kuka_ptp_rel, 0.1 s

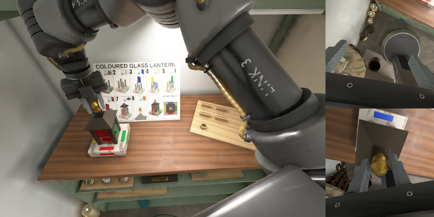R joints 132 -17 -129 73 -48 53 -1, 529 67 221, 0 -1 -100, 13 -99 1, 35. L joints -1 144 59 131 -71 60 167, 298 271 407, 16 7 -98, -13 -99 -9, 110. Torso joints 690. Base. Head -21 44. Camera 127 -30 540, 67 -26 -69, -37 -93 0

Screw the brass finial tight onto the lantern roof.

R: PTP_REL {A1 -0.04, A2 -0.07, A3 0.15, A4 0.42, A5 -0.16, A6 -0.73, A7 -11.06}
L: PTP_REL {A1 -0.06, A2 -0.15, A3 0.12, A4 0.33, A5 0.20, A6 -0.12, A7 0.40}
SET_torso({t1 1.5})
